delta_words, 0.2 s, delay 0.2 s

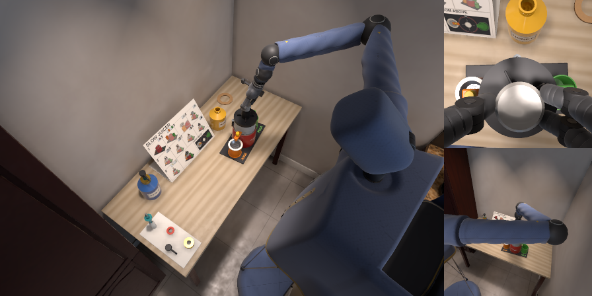R 132 1084 1018, -23 96 15, 55 1 83, 42, tips 0 -33 176, 15 31 177, -15 33 177. Base. Camera 1418, 0 83 56, 100 0 0

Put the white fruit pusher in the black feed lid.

R down 17 tipaway 0 close 15t500511497i500492498m500492498 B500500500
